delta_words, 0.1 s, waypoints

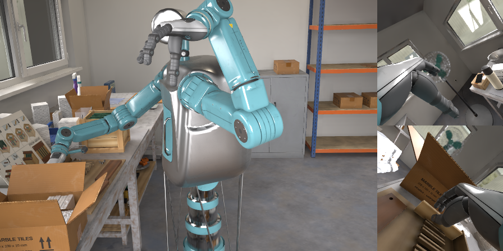R -514 583 1249, -3 93 -36, -7 -36 -93, 17, tips 15 31 125, 23 62 126, 7 63 125. L -61 95 742, -33 86 -40, 42 51 75, 96, tips 15 12 123, 21 -106 124, 4 -106 125. Base. Camera 666, -1 27 96, 100 3 0

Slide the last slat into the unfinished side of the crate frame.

R left 1 down 4 near 23 tipaway 0 close 1t500500500i500500500m500499500 L right 0t500500500 B500501500
